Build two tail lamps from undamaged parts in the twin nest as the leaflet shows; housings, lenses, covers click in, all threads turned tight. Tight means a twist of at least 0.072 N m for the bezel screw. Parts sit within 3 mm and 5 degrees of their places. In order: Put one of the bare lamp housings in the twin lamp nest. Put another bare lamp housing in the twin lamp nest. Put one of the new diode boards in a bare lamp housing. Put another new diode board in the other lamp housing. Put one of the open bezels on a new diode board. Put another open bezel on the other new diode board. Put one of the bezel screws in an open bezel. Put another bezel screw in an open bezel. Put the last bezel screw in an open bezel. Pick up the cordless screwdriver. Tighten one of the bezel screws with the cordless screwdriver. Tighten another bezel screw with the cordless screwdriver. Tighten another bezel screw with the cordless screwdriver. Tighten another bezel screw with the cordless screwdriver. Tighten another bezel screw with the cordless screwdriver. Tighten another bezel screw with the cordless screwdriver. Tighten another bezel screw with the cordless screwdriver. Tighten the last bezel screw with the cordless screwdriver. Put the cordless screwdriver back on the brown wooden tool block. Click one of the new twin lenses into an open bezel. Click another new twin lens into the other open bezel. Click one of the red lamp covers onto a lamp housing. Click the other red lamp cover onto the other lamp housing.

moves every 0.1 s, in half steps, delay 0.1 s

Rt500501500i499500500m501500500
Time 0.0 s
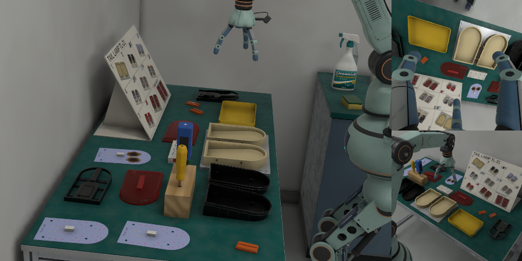C524 R546639734500600500463500407142t500418647i571541647m429541647e631558731

R501504491500502500500t500504501i495497502m505497502
R501512477500506500500t500514504i482490505m518490505
R502522456500512500500t500506502i493496503m507496503
R501532436501520503500t500513503i482490504m518490504
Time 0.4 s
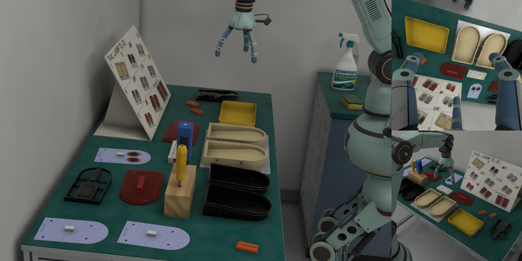C524 R546641729500600500458500409124t500428650i559534650m441534650e630558730

R501540417501524503500t500493497i509505496m491505496
R503546404499526502500
R504548402498528503500
R504548402498530503500
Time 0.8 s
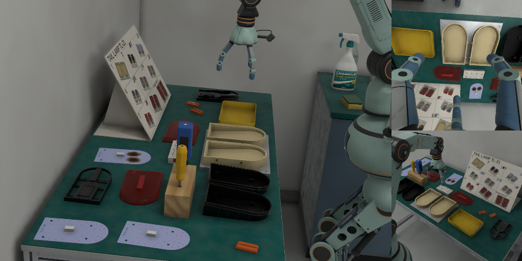C524 R546651710498600501441500419138t500422647i566538648m434538647e628559724

R504548400498530503500
R502550398498528503500
R502550401499528502500
R504548402499528502500
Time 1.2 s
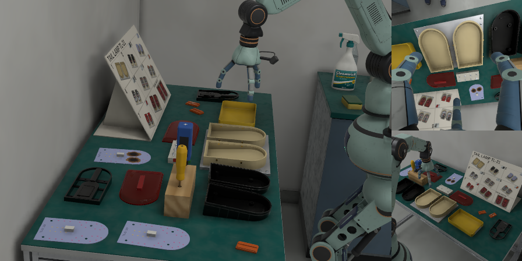C524 R547662688497600501425499434142t500421646i568539647m432539647e623563715

R504550400498530503500
R504548400497530505500
R504548400497528505500
R504548402496528502500
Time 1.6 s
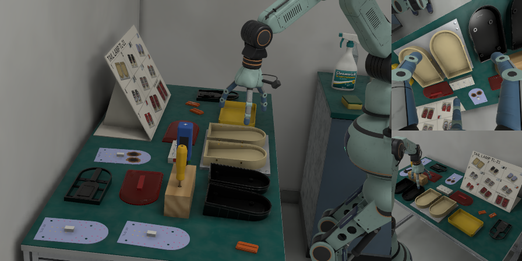C524 R548672666494600502412496452142t500421646i568539647m432539647e618569704

R504550400496528502500
R504550400498528503500
R504550400498528503500
R504550400495530504500
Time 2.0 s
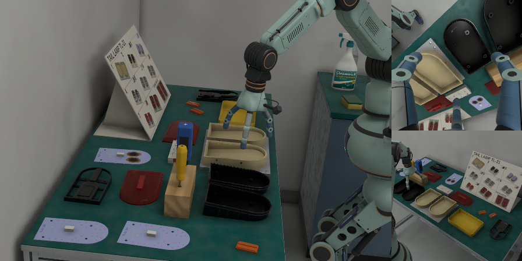C524 R549683644493600502404494472142t500421646i568539647m432539647e613580690

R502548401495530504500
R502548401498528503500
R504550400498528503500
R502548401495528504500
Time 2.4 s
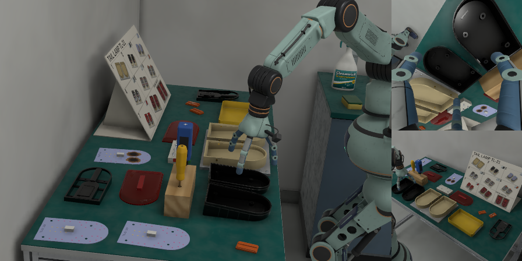C524 R550694622492600502400492495142t500421646i568539647m432539647e611594676

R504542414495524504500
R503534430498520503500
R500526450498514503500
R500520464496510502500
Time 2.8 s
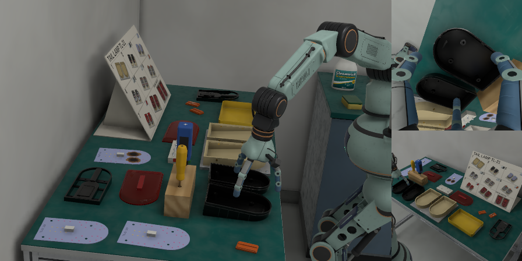C524 R550702606490599502401490510142t500421646i568539647m432539647e611609665

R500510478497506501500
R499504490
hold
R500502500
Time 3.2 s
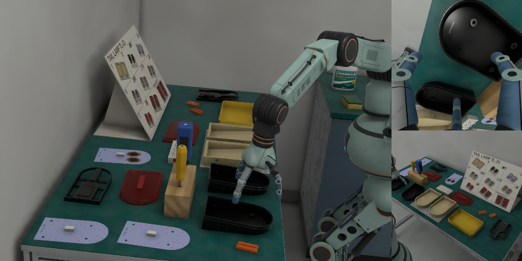C524 R550704603490599502401490513142t500421646i568539647m432539647e611612664

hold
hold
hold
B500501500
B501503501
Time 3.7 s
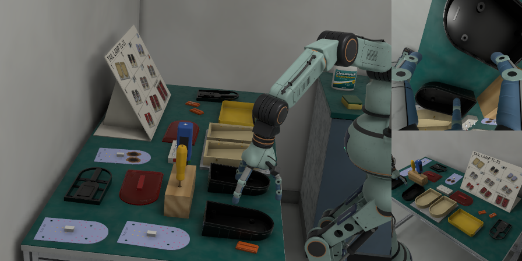C524 R550704603490599502401490513142t500421646i568539647m432539647e611612664

B502507503
B502510504
B502513505
R501500498 B503516506
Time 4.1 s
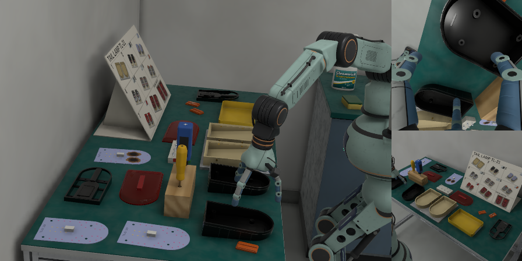C524 R549704599490599501401490512142t500421646i568539647m432539647e610612660

B504520507
B505523509
B506525510
B506527511
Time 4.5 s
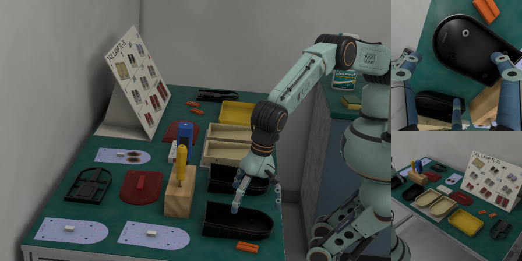C524 R547704587490599501401489509142t500421646i568539647m432539647e606612650

B506529511
B506532512
B507534512
B507535513
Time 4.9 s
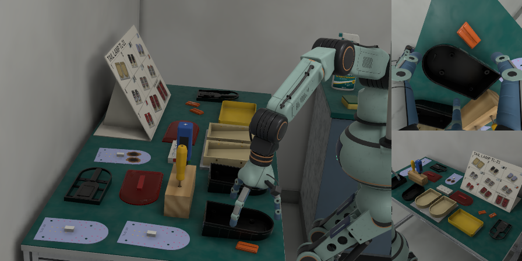C524 R545704571489599501401489506142t500421646i568539647m432539647e601612636

B508537514
B508538515
B508539515
B508539515
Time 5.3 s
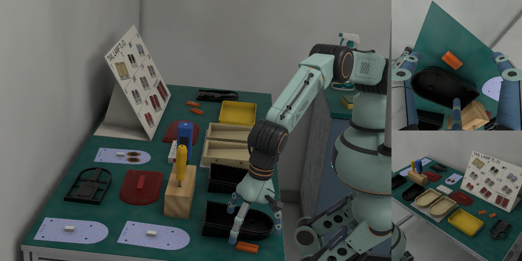C524 R543704552489599500401489502142t500421646i568539647m432539647e596612619

B508539515
B508539515
B508539515
B508539515
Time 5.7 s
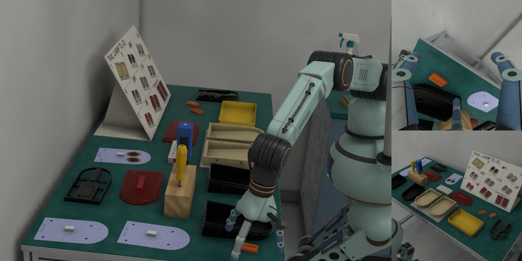C524 R542704532489599500401489497142t500421646i568539647m432539647e592612601

B507538514
B507536513
B507535513
B507533513
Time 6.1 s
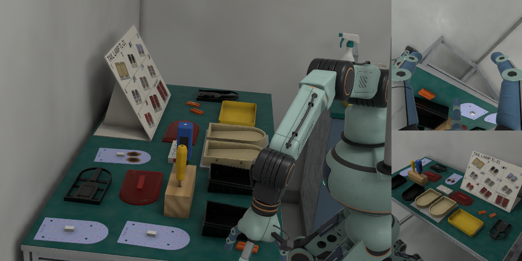C524 R541704512489599500401489493142t500421646i568539647m432539647e589612584

B507531513
B506529511
B505527510
B505524509
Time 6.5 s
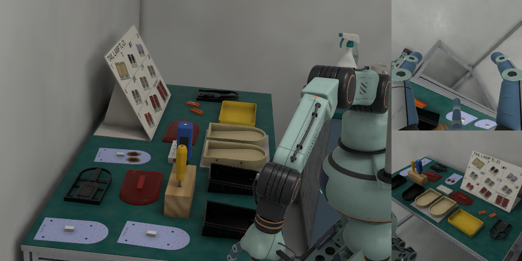C524 R542704497490599499401490489142t500421646i568539647m432539647e587612570

B505521508
B504519507
B503516506
B503513505
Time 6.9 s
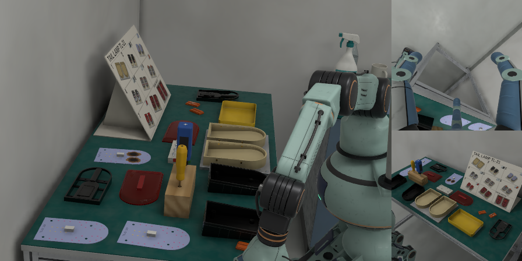C524 R542704487490599499401490487142t500421646i568539647m432539647e585612561

B502509504
B501506502
hold
hold
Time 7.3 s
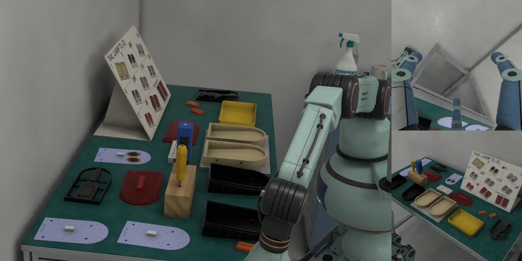C524 R542704484490599499401490486142t500421646i568539647m432539647e585612558

hold
hold
hold
R501500513
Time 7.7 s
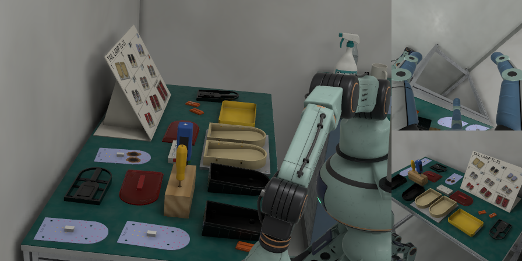C524 R542704484490599499401490487142t500421646i568539647m432539647e585612558

R503500528500502500500
R502498552500504500500
R505500573500506500500
R506500590500506500500
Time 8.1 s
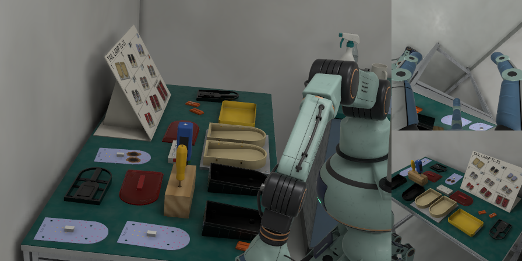C524 R543704494489599499401489489142t500421646i568539647m432539647e584600564

R506498600500506500500
R506498604501508498500
R508500605501508498500
R509502604501508498500
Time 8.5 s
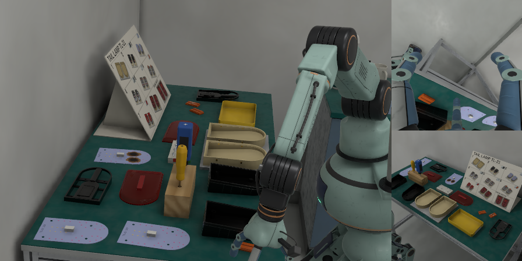C524 R544704517489599499401489494142t500421646i568539647m432539647e583585576

R509500604503508499500
R506500604503506499500
R508500605501506498500
R508500605500508500500
